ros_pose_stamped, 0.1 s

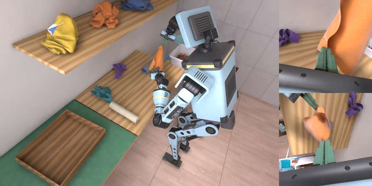R 462 -73 386, 30 -4 -95, 89 36 27, 2. L 470 2 166, 77 -61 -19, -62 -78 -2, 2. Base. Camera -97 1198 1149, 35 -63 -69, -82 -57 10
right_pose: {position: {x: 0.4621, y: -0.0725, z: 0.3864}, orientation: {x: 0.560, y: 0.814, z: 0.071, w: 0.138}}
right_gripper: {position: 0.0017}
left_pose: {position: {x: 0.4702, y: 0.0019, z: 0.1660}, orientation: {x: 0.727, y: -0.260, z: 0.601, w: 0.204}}
left_gripper: {position: 0.0017}
base: {forward: 0.0000, left: 0.0000, turn_left: 0.000}

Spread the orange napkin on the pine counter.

right_pose: {position: {x: 0.4642, y: -0.0731, z: 0.3832}, orientation: {x: 0.598, y: 0.784, z: 0.117, w: 0.122}}
right_gripper: {position: 0.0000}
left_pose: {position: {x: 0.4703, y: 0.0298, z: 0.1804}, orientation: {x: 0.730, y: -0.316, z: 0.561, w: 0.229}}
left_gripper: {position: 0.0000}
